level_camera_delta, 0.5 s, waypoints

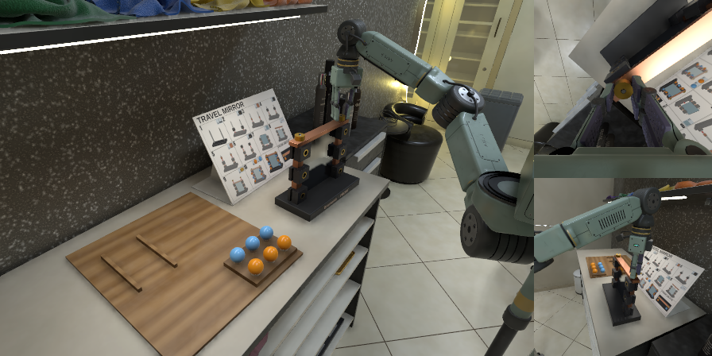R 247 369 1063, -1 100 -1, -98 -1 -18, 27. Base. Camera 625, 1 50 87, 100 -1 0

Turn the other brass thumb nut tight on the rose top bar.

R499500499500626500485 B500500500
